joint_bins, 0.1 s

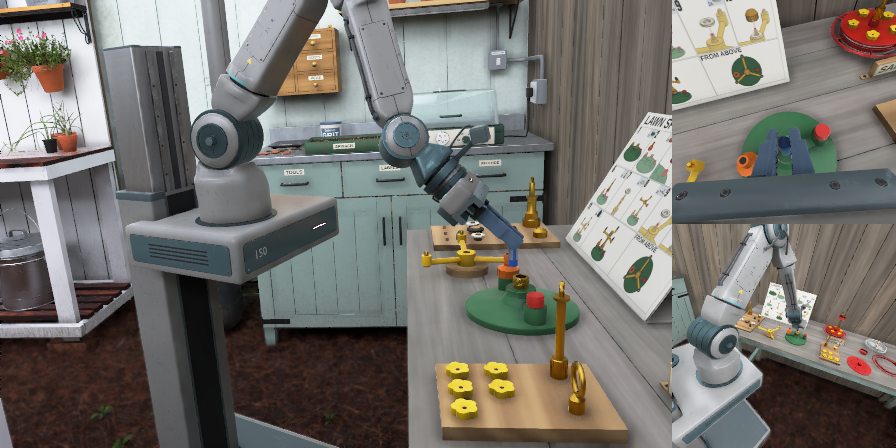R joints -12 33 -20 127 142 33 30, 612 2 118, 72 16 -68, 21 -98 0, 12. Torso joints 525. Base. Camera 810 -814 365, -52 82 -25, 85 52 -7

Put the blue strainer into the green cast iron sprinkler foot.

128 133 129 124 130 129 128 20 128 128 128 128
